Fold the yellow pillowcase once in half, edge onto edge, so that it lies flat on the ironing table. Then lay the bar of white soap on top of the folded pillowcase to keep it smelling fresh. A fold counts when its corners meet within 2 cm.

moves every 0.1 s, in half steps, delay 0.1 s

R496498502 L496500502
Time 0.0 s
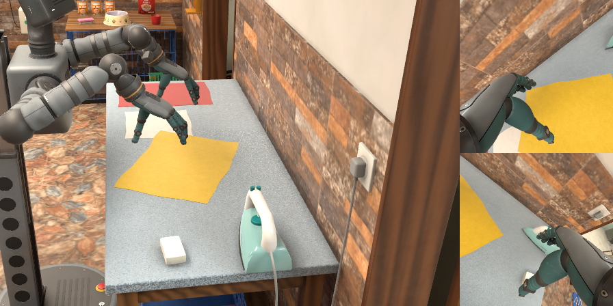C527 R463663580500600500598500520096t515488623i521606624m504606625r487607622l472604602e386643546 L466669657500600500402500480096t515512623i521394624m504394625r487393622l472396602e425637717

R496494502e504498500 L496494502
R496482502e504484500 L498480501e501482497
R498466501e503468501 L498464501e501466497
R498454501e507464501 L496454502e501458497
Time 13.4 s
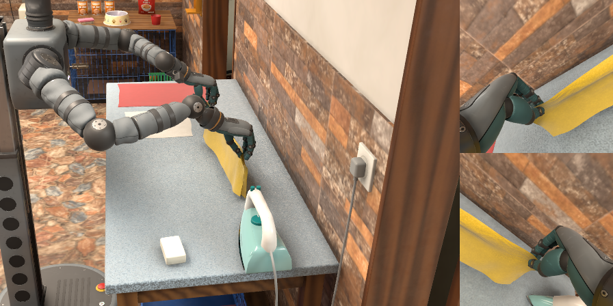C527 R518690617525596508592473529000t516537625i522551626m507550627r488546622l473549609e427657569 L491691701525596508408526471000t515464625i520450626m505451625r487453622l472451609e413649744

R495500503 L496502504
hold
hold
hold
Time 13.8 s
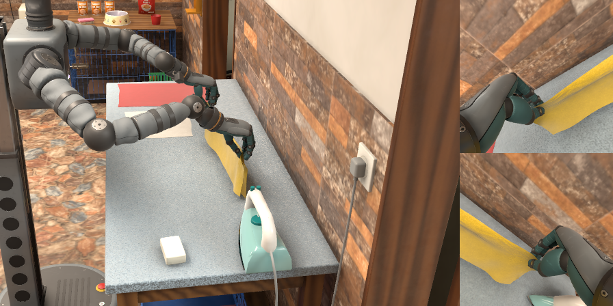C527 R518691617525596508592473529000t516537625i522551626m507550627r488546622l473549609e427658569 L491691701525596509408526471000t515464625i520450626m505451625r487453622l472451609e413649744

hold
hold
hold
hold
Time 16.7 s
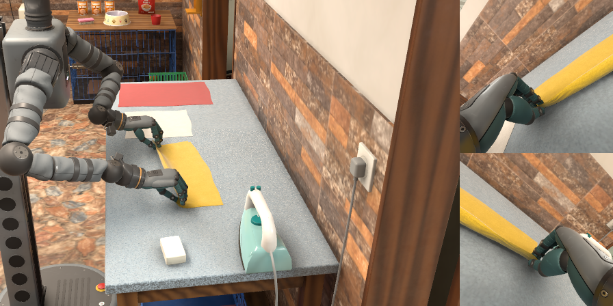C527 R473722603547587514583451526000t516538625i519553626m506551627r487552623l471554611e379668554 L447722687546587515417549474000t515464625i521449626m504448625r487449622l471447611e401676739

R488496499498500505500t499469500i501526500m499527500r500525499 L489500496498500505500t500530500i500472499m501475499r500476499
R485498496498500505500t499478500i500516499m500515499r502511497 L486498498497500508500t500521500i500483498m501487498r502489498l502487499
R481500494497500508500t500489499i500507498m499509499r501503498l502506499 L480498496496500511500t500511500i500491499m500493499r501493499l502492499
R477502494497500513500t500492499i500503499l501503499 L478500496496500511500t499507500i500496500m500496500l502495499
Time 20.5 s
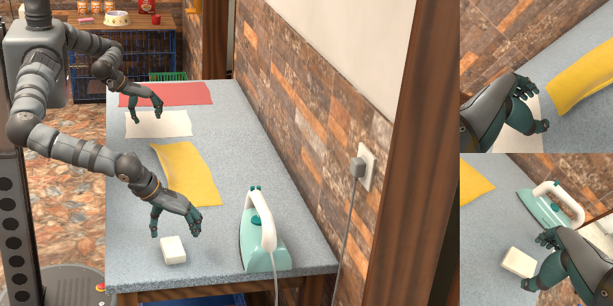C527 R475709544500600500595500530081t515499624i521594625m504595625r487595622l473595607e390645546 L438700695518598506406519471057t515489624i521418626m504418625r487417622l473415609e399663752

hold
hold
hold
R495524503t500507500i500496500m500496500r500497500l500496502
R495548503i500494500m500495500r500495500l500495502
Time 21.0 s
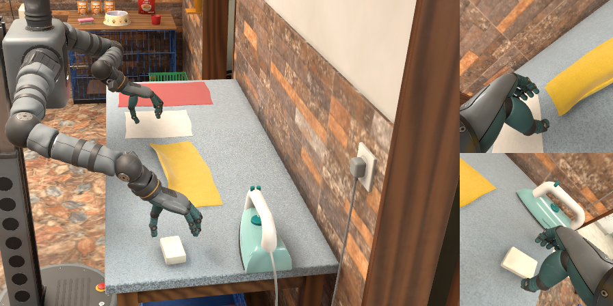C527 R475709544500600500595500530081t515499624i521594625m504595625r487595622l473595607e390645546 L438700695518598506406519471057t515489624i521418626m504418625r487417622l473415609e399663752

R496548502t500508500m500495500
R496538500t500507500i500494500m500495500r500495500l500495501
R496530500t500507500i500494500m500495500r500495500l500496500
R495522503m500495500r500495500l500496500
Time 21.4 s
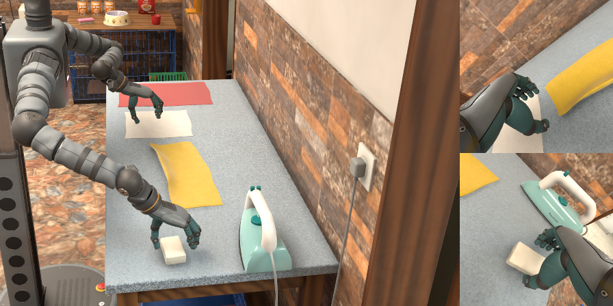C527 R475719544500600500595500530067t515507624i521588625m504589625r487590622l473589609e393645547 L438700695518598506406519471057t515489624i521418626m504418625r487417622l473415609e399663751

R495512503t500505500i500495500m500495500r500495500l500496500
Rt500505500i500495500m500495500r500495500l500495500
Ri500495500m500495500r500495500
Rt500504500i500495500m500495500r500495500l500496500
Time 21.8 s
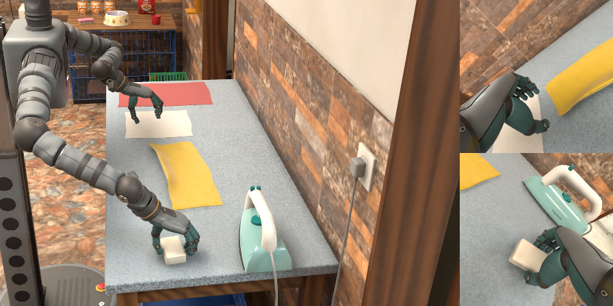C527 R475723544500600500595500530054t515514624i521581625m504583625r487583622l473583609e393648547 L438700695518598506406519471057t515489624i521418626m504418625r487417622l473415609e399663752

Ri500495500m500495500r500495500l500496500
Rt500499500i501500500m500495500r500495500l500496500
Rm501500500r500494500l500496500
Rt500508500i500497500m500499500
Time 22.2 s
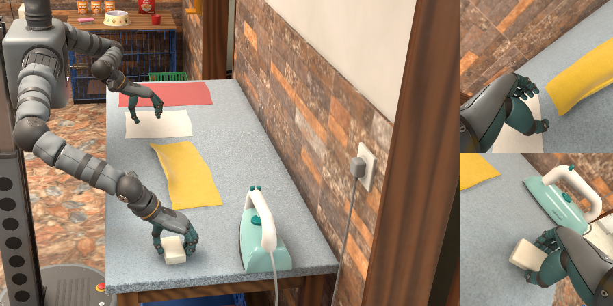C527 R475723544500600500595500530048t515515624i521578625m504578625r487578622l473578609e393648547 L438700695518598506406519471057t515489624i521418626m504418625r487417622l473415609e399663751

Rt500516498i499492499m500497499r500498499
Rt501522497i499489499m500495499r501497499
Rr501496499
Rt501520496i500488498m500494499r501496499l500498500
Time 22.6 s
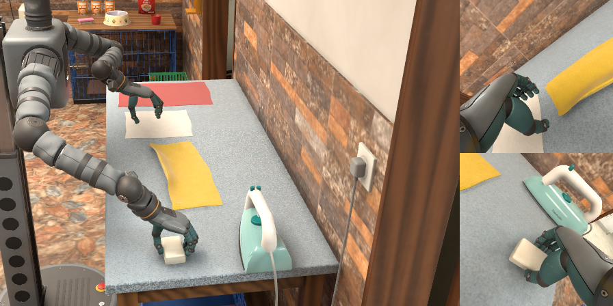C527 R475723544500600500595500530045t516517624i521577625m504577625r487576622l473575609e393648547 L438700695518598506406519471057t515489624i521418626m504418625r487417622l473415609e399663752

Rt500520496
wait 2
R497498504e495510503
Re494530505
Re489544510
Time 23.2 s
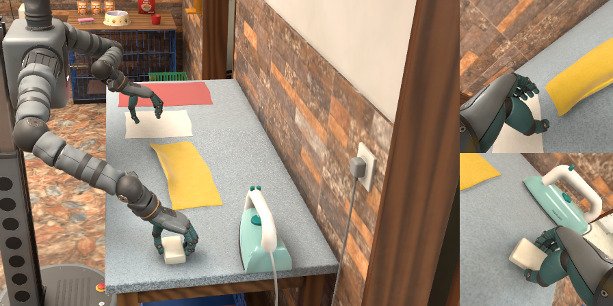C527 R475723544500600500595500530045t516517624i521577625m504577625r488576621l473574609e393649548 L438700695518598506406519471057t515489624i521418626m504418625r487417622l473415609e399663752

Re488548513
Re492548515 L498500501
Re496550520
R497484504e497538517
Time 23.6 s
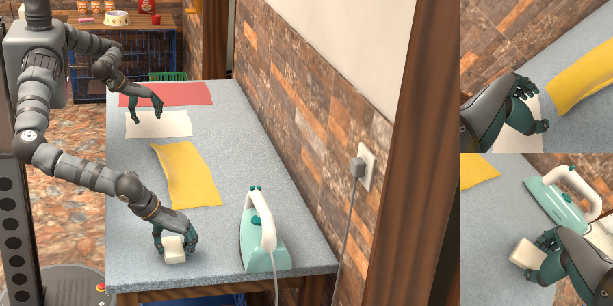C527 R475722545500600500595500530045t516517624i521577625m504577625r488576621l473574609e390659550 L438700695518598506406519471057t515489624i521418626m504418625r487417622l473415609e399663751

R496446506e493500499
R497418521
R498430555
R500458585
